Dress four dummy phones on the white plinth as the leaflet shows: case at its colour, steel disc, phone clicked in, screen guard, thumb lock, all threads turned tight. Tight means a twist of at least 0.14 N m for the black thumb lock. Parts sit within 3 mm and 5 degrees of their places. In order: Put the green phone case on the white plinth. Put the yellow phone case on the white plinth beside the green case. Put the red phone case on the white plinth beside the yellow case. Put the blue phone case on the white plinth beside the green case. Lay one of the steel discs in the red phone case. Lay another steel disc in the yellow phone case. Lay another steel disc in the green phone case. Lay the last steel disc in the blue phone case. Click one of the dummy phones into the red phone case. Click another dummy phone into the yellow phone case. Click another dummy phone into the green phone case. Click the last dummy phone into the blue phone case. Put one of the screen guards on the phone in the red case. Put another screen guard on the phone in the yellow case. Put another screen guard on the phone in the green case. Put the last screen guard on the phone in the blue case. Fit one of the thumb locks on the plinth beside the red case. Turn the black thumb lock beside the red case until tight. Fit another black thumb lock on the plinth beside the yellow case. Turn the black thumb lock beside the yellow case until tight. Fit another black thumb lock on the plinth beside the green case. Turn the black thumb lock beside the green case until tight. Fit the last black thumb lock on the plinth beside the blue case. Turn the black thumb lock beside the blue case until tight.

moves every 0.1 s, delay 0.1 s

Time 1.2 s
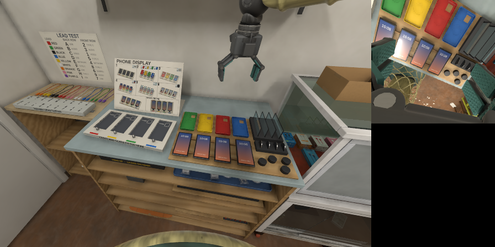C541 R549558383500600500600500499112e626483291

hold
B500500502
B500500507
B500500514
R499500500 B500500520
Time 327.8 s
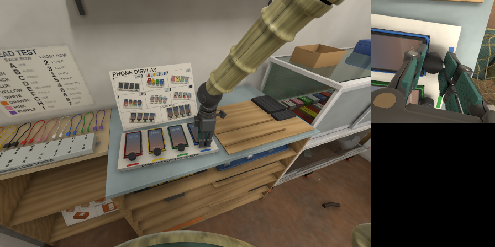C541 R521620362500600500500500400030e565467303

hold
hold
R500500500500500500500
hold
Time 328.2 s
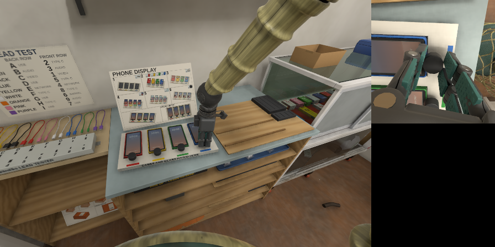C541 R521620362500600500498500400030e564467302

hold
hold
R500500500500500500511
hold
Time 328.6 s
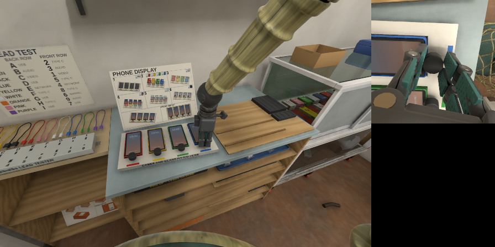C541 R521620362500600500498500400030e564467302

hold
hold
R499500500500492500500
R498500500500471500500
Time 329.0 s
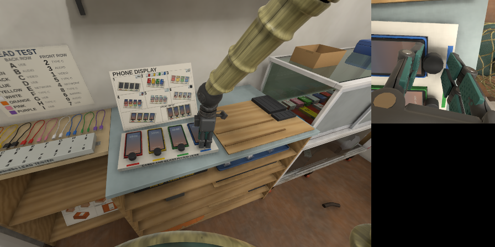C541 R521620362500600500503500400041e565467303

R498501499500453500500e540514513
R499501500500446500500
R500501500500444500500e547521515
R499499500500445500500
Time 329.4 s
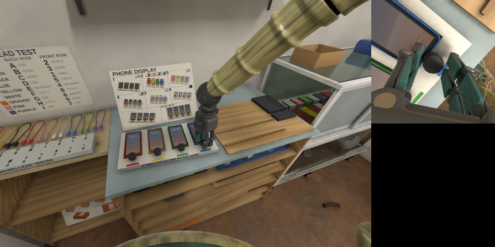C541 R521621362500600500571500429041e583474309

R500500500500445500500e544525514
R500500500500445500500
R500501500500446500500e537528513
R499500500500446500500
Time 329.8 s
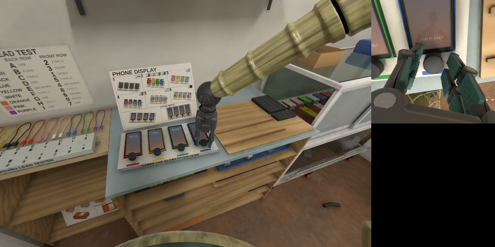C541 R521620362500600500600500504041e600485314

R500500500499446500500e532528512
R500500500499445500500
R500501500500445500500e526527510
R500500499500446500500
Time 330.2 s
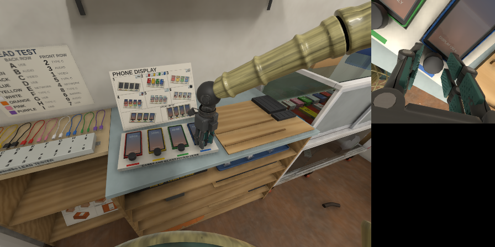C541 R521621362500600499565501576041e612497319

R500500499500445500500e521525508
R499500500500445500500
R500501500500445500500e517524507
R500500500500445500500
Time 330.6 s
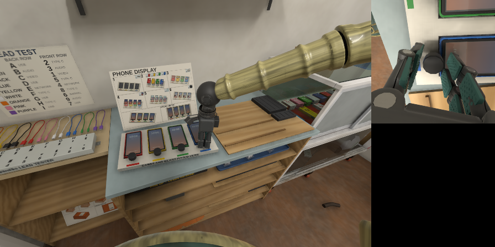C541 R521620362500600500489500599041e620507322

R500500500500446500500e514521506
R499500500500447500500
R499500500500447500500e511519505
R500500500500448500500
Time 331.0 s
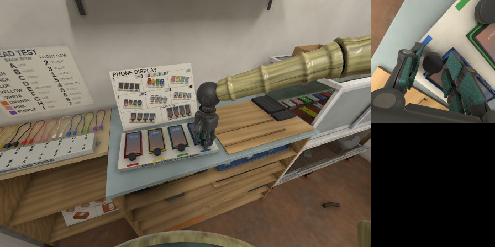C541 R521620362500600500421500561041e625516324

R500500500499448500500e509518504
R499500500499448500500
R499501499500448500500e508516504
R500500499500447501500
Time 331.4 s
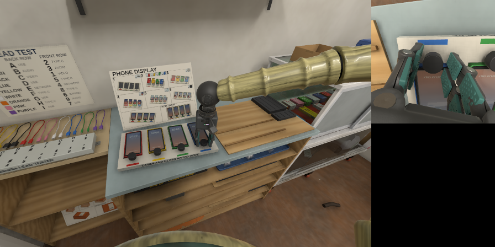C541 R521620362500600500401500488041e629522326

R500500500500447500500e507516503
R500500501500448500500
R499500500500450500500e505513503
R500499499500465500500
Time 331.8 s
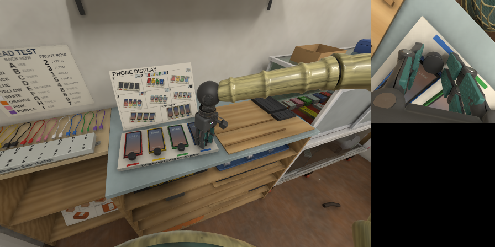C541 R521620362500600500438500422041e631528327

R500500499500486500500
hold
R499500500500500500500
R500500500500500500484
hold
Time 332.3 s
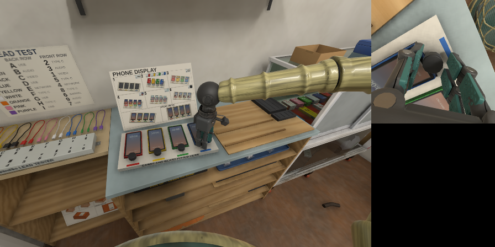C541 R521620362500600500449500414041e631529327

hold
hold
hold
hold
R499499500500522500500e498496499
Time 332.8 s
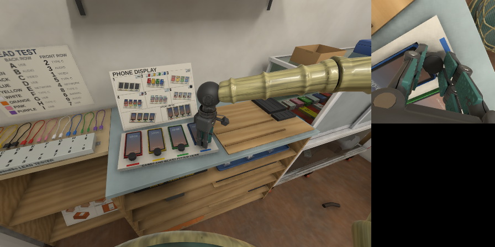C541 R521621362500600500448500414030e632529327

R499499500500544500500
R499500500500552500500e495487497
R499500500500551500500
R499500500500552500500e494485497
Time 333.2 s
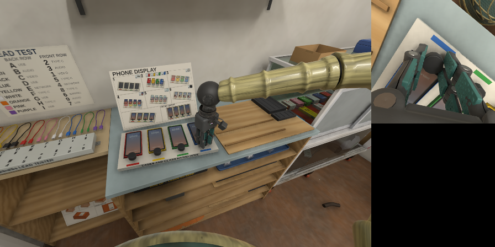C541 R521620362500600500409499459030e629524326

R499500500500553500500e493486498
R499500500500552500500e493486497
R499500500500552500500e492485496
R499500500500553500500
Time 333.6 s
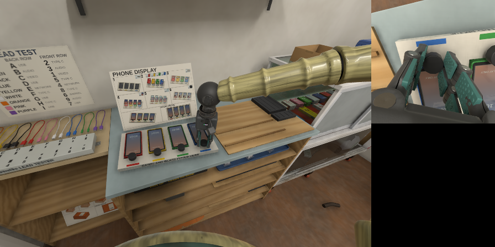C541 R521621362499600500407500536030e626518325

R499500500500552500500e491483496
R499500500500552500500
R499499500500552500500e489482496
R499499500500553500500
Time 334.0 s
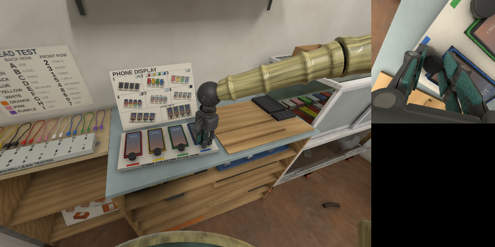C541 R521621362499600500459500591030e622510323

R499499500500554500500e486480494
R499499500500555500500
R499499500500555500500e483478493
R499499500500555499500
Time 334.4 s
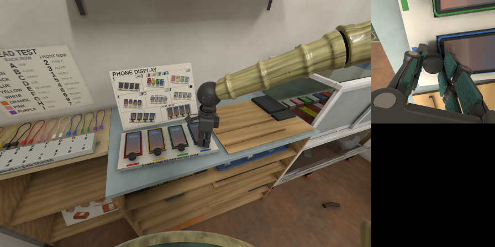C541 R521621362499600500538500593030e615500320

R499499500499555500500e478476492
R499499500500554500500e477476492
R499499500500555500500
R499499500500555500500e470474489
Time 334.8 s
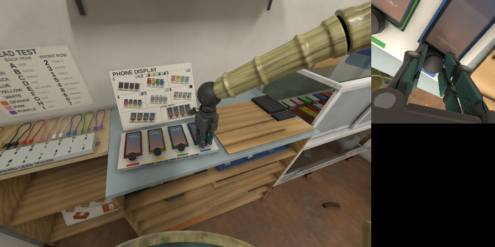C541 R521621362499600500593501536030e605490316

R499499500500555499500
R499499500500555500500e465474488
R499499500500555500500
R499499500500554500500e459476487
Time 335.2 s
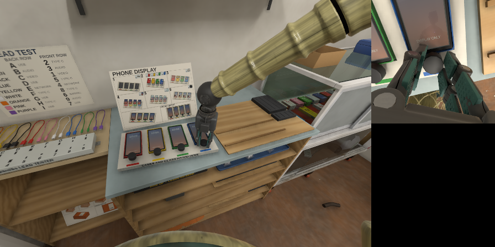C541 R521621362499600500589500455030e590478311

R498499500500555499500
R498499499500555499500e455479486
R498499499500554499500
R498499500500544500500
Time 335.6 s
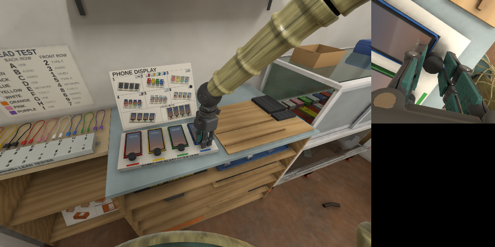C541 R521621362500600500528500404030e572469305

R498499500500523500500
hold
hold
R500500500500500500500
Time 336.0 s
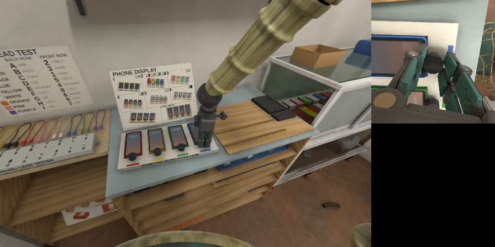C541 R521621362500600500497500400030e566468303

hold
hold
hold
R499500500500499500511
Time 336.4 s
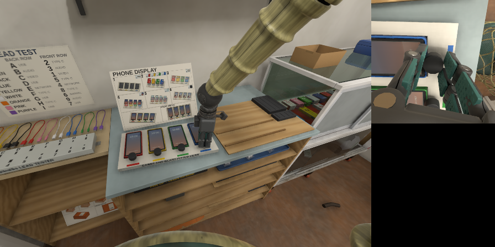C541 R521621362499600500497500400030e566468303

hold
hold
hold
hold
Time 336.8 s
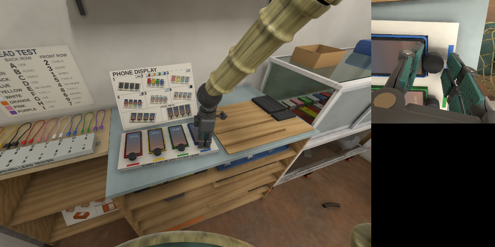C541 R521621362499600500497500400041e566468304

R500499500500483500500
R499499499500461500500e532511510
R500500500500448500500
R500501500500446500500e545520515
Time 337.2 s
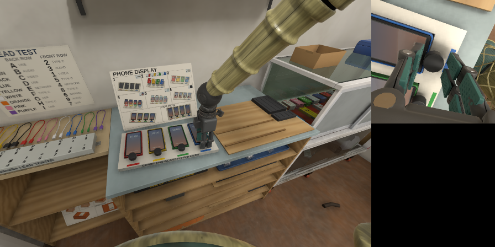C541 R521621362500600500544500410041e577471307

R499500500500445500500
R500500500500446500500e543525514
R500500500500445500500
R500500500500445500500e538528513
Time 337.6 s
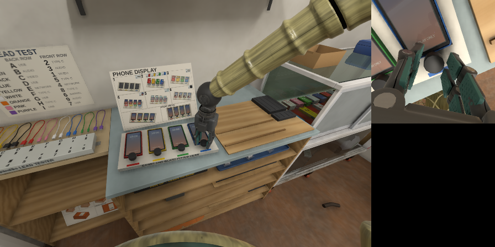C541 R521621362500600500596500471041e595482313

R499500500500445500500
R500500500500446500500e532528512
R500500500500446500500
R500500499500445500500e526527510
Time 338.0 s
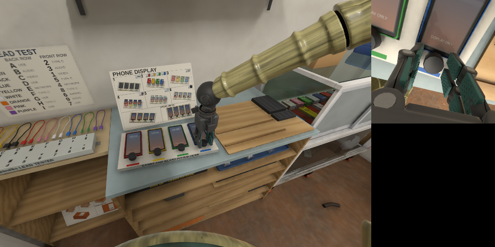C541 R521621362500600500586500550041e609493318

R499500499500445500500
R500500500500445500500e521526508
R500500500500446500500
R500501500500446500500e517524507
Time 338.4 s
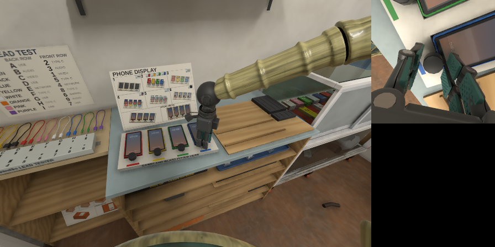C541 R521620362500600500522500598041e618504321

R499500500500446500500
R499500500499447500500e514521506
R499500500500447500500
R500500500500448500500e512519505
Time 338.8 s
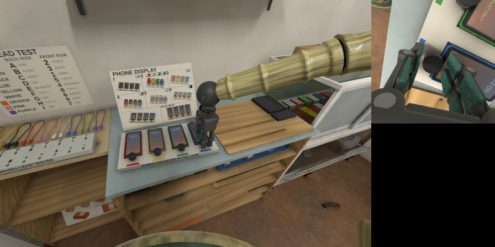C541 R521620362500600500445500583041e624513324

R500500499500448500500
R500500500500448500500e510518504
R500500500500448500500
R500500500500448500500e508515503
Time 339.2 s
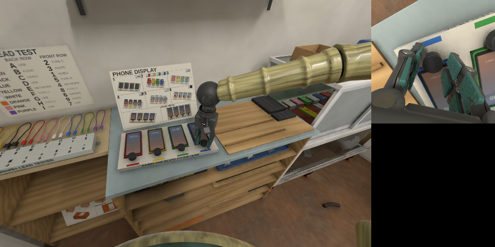C541 R521620362500600500402500521041e628520325

R499500500500448500500
R499501500499448500500e507516504
R500500500500448500500
R500500500500448500500e507515503
